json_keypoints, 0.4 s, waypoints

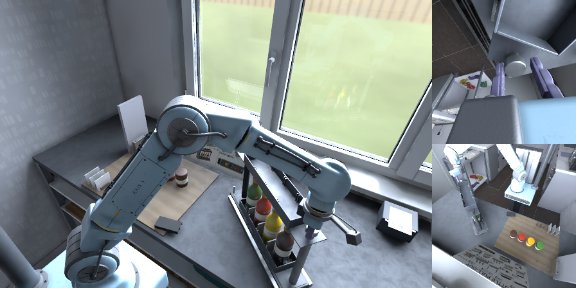R 395 -434 312, 2 -2 -100, 99 -11 2, 41. Base. Camera -81 -438 886, 69 43 -58, 54 -84 1
{"arm": {"points": [393.0, -430.9, 432.0, 365.0, -430.3, 311.4, 425.5, -436.8, 312.7]}, "base": [0.0, 0.0, 0.000]}

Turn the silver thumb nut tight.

{"arm": {"points": [394.0, -430.1, 432.0, 385.9, -431.6, 311.9, 406.5, -433.9, 312.3]}, "base": [0.0, 0.1, 0.000]}
